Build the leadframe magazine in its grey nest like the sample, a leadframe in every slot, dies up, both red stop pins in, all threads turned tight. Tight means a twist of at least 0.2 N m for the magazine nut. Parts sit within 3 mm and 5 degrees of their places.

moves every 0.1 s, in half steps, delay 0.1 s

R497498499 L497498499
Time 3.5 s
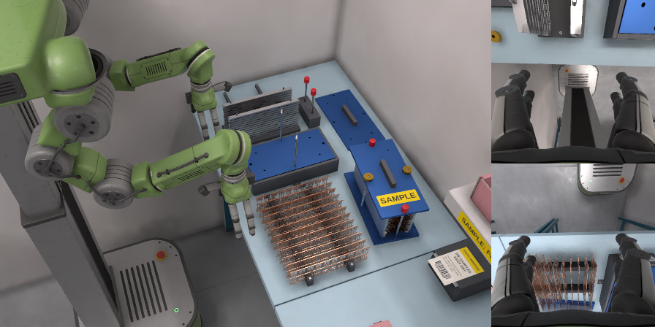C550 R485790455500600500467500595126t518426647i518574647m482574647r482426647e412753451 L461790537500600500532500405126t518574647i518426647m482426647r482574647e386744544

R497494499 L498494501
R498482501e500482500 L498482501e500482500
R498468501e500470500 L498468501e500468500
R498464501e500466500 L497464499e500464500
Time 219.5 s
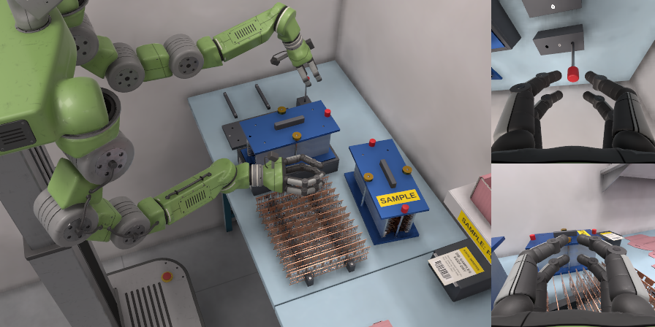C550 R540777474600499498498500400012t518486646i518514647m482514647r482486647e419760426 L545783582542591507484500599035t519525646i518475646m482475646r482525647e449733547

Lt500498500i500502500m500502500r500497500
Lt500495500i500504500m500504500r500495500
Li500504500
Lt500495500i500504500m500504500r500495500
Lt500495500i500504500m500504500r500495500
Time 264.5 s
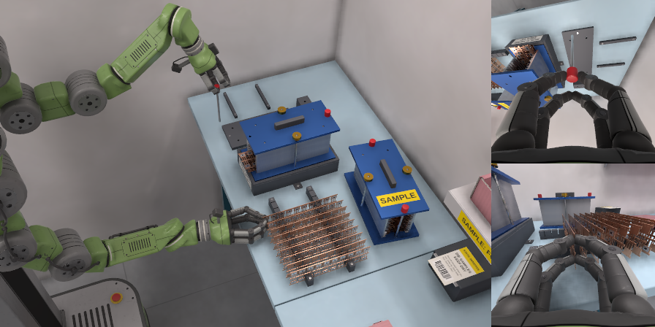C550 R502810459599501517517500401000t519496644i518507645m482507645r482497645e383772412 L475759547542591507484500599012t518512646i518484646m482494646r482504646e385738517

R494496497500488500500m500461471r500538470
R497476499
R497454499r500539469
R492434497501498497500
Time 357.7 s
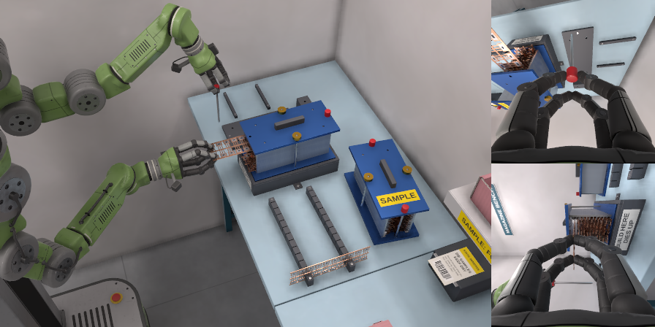C550 R469782500594498533502600500000t519496645i518506645m482506645r482496645e374775410 L475759547542591507484500599012t519512646i518484646m482494646r482504646e385737517

R585500528
R571500524
R551498516
R527500508
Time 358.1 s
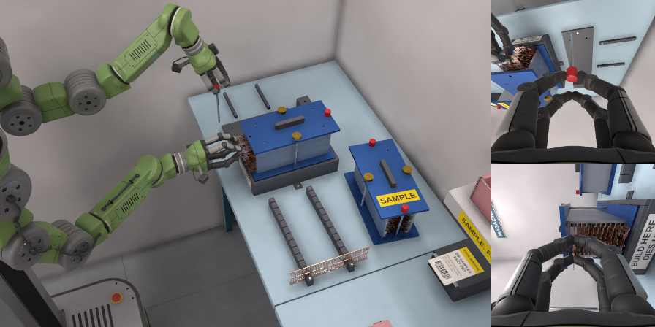C550 R486782506594499534502600499000t519496645i518506645m482506645r482496645e383773421 L475759548542591507484500599012t519512646i518484646m482494646r482504646e385737517

Ri500462473
hold
hold
Rt500520488i500470481m500468478r500531479
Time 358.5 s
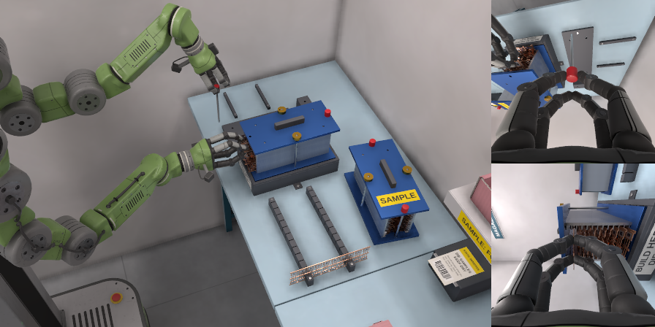C550 R488782507594499534501600499000t519496645i518506645m482506645r482496645e385773423 L475759547542591507484500599012t519512646i518484646m482494646r482504646e385737517

Rt500507496i500489495m500488494r500512494
Rt500499500i500500501m500500501r500499500
Rt500499500i500501500m500501500
Rt500499500i500502500m500501500r500499500
Rt500499499i500502499m500502499r500499499
Rt500497499i500503499m500503499r500497499
Rm500503499
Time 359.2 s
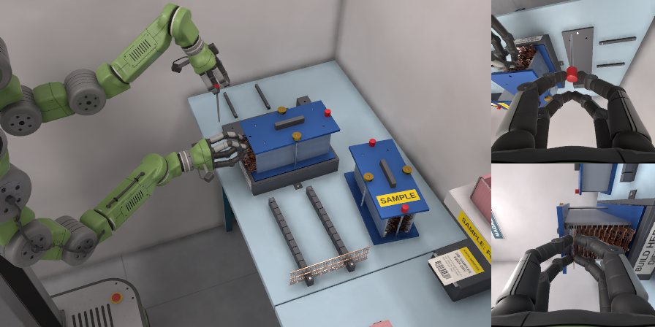C550 R488782507594499534501600499001t519493645i518510645m482509646r482492646e385773423 L475759548542591507484500599012t519512646i518484646m482494646r482504646e385737517

Rt500498500i500502500r500498500
Rm500501500
R494498497t500498501m500501501r500497501 Lt499487494i501519492
R477498490t500497501i500501501m500501501 Li501519492
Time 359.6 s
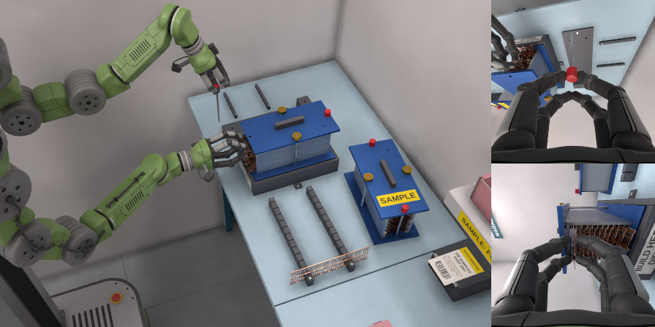C550 R488782507594499534501600499005t519490645i518512645m482511645r482490645e385772423 L475759548542591507484500599012t519512646i518484646m482494646r482504646e385737517

R463500476496502500500t500497501i500502501m500502501r500497501 Li501519492
R474508446478504498500t500497501i500502501r500498501 Li501519492
R496518419461508494500t500498501i500501501 Li501519492
R515524400447510489500m500501501 Li501519492
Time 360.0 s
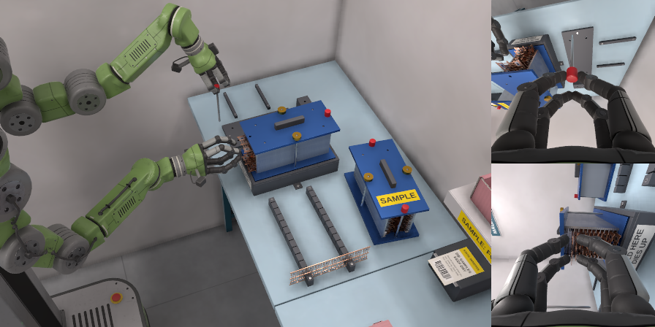C550 R483783500595502532502599489010t519487646i518513646m482513646r482487646e381773418 L475759548542591507484500599012t518512646i518484646m482494646r482504646e385737517

R526526394443512489500r500499500
R530526392441512490500
R529526395441512490500
R528526393441512490500
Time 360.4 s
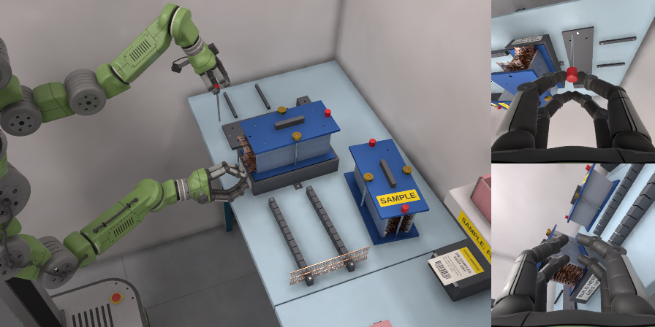C550 R489789478597506523506586450012t519486646i518514647m482514647r482486647e376773409 L475759547542591507484500599012t518512646i518484646m482494646r482504646e385737517

R528528393441512490500
R528528393441512490500
R529528395441512490500
R529528395443512489500
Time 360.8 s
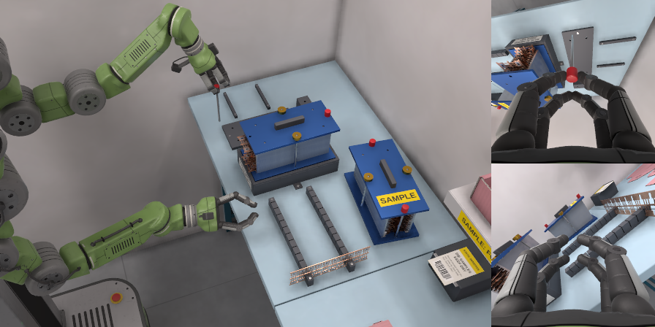C550 R496795456599507512506557418012t519486646i518514647m482514647r482486647e372773405 L475759547542591507484500599012t518512646i518484646m482494646r482504646e385737517

R531530396447510489500
R536536400453510493500
R540538403461508494500
R543540405465508493500
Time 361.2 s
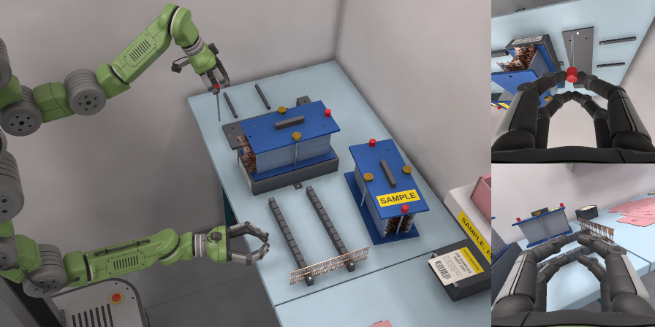C550 R503802434600503504503523403012t519486646i518514647m482514647r482486647e372775404 L475759547542591507484500599012t518512646i518484646m482494646r482504646e385737517

R541538409470508495500
R534532426476506497500
R524524447483504498500
R512512471490502498500
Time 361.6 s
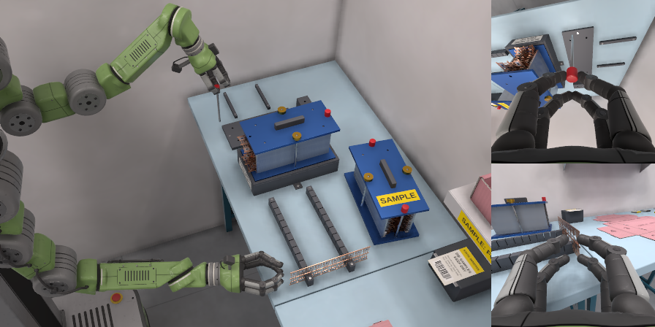C550 R512809417600500500500503400012t519486646i518514647m482514647r482486647e378778406 L475759547542591507484500599012t518512646i518484646m482494646r482504646e385737517

hold
hold
hold
hold
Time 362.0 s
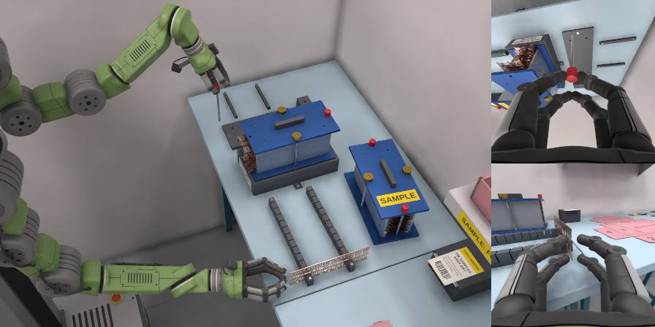C550 R513810415600500499499500400012t519486646i518514647m482514647r482486647e380778406 L475759547542591507484500599012t518512646i518484646m482494646r482504646e385737517

hold
R511498503
R522498507
R527498508500502500500
R523500509
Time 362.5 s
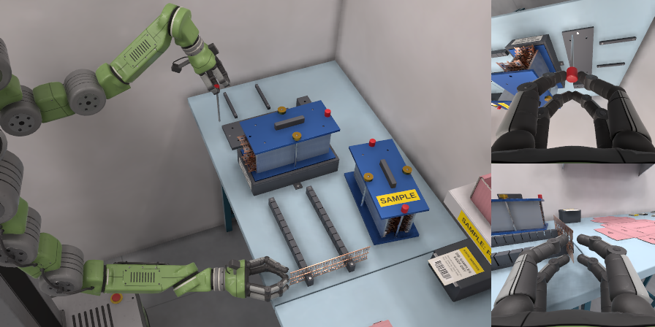C550 R515810416600499499499500400012t519486646i518514647m482514647r482486647e383778406 L475759547542591507484500599012t518512646i518484646m482494646r482504646e385737517

R513496504
R503498501
hold
hold
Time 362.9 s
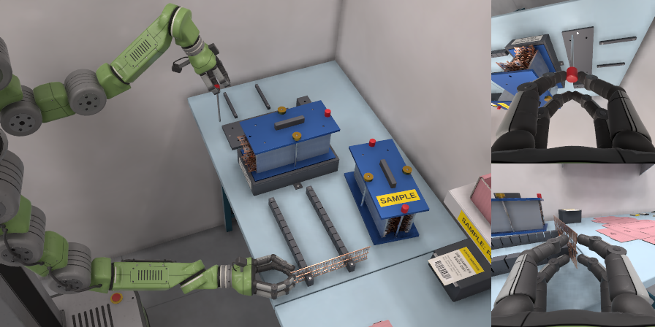C550 R518810417600500498498500400012t519486646i518514647m482514647r482486647e387777407 L475759547542591507484500599012t518512646i518484646m482494646r482504646e385737517

Rt500504500i500495500m500494500r500505500
R499498498
Rt500504500i500495500r500505500
Rt500504500m500499499r500505500
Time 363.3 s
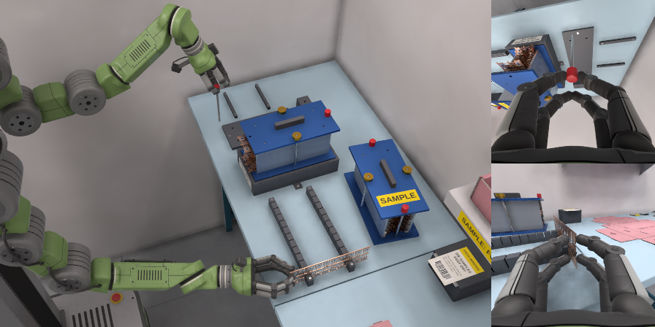C550 R518810417600500498498500400006t519489646i518511647m482511647r482489647e387777407 L475759547542591507484500599012t518512646i518484646m482494646r482504646e385737517

Rt500504500i500500499r500505500
Rt500504500i500501500r500505500
Rt500502499i500494498m500494498r500504498
R497498499t500513493i500477489m500476489r500520489
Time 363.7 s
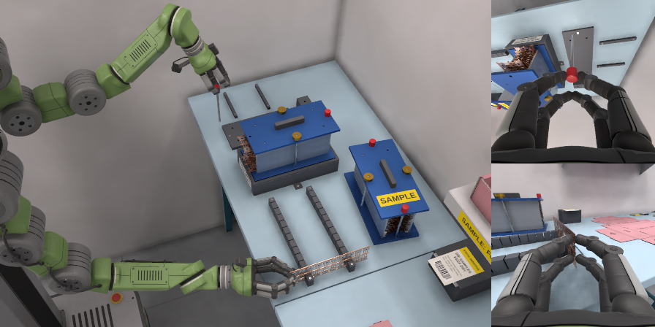C550 R518810417600500498498500400001t519494646i518511647m482511647r482494647e387777407 L475759547542591507484500599012t518512646i518484646m482494646r482504646e385737517

R498498496t500523484i500462475m500462475r500534475
Rt500528480i500458468m500457467r500539468
Rm500459468
R496498497500500500500t500526482
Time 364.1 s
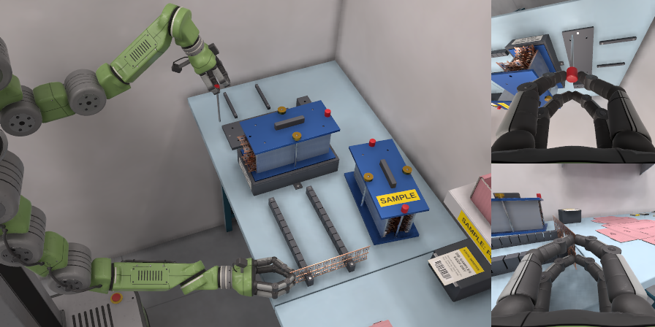C550 R519810417600500498498500400000t519496644i518507646m482508646r482496645e387777407 L475759547542591507484500599012t518512646i518484646m482494646r482504646e385737517

R498498496500498500500t500525483
R496498497500494500500
R495496496499488498500
R495496494499482498500
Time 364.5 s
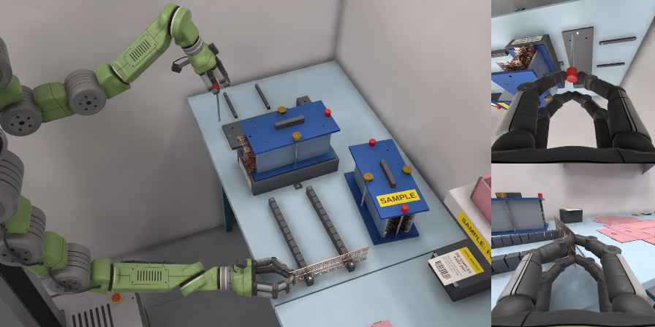C550 R518810416600500501501500400000t519497644i518507646m482508646r482497645e386777406 L475759547542591507484500599012t518512646i518484646m482494646r482504646e385737517

R494498492500478500500
R491498491500474500500
R491498491500470500500
R492500493500476500500
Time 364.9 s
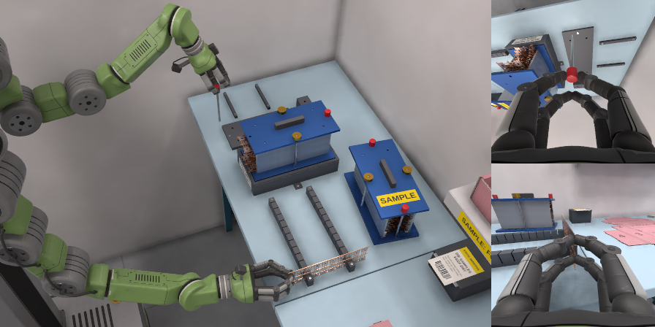C550 R517810416598500518518499402000t519496644i518507645m482507645r482497645e385777404 L475759547542591507484500599012t518512646i518484646m482494646r482504646e385737517

R494500497500486500500
R495482498500494500500
R496460500
R492436497m500461470r500538470
